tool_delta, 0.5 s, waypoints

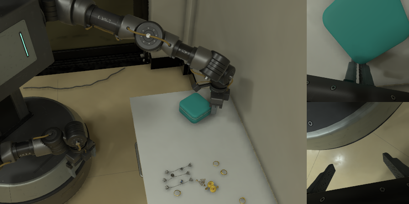R -275 1238 759, 0 100 0, 58 0 82, 110. L 250 1040 890, 1 100 0, 18 0 98, 7. Camera 1489, 1 75 67, 100 -1 0

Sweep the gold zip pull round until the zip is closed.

R500500501500500500500 L508518509499501429493
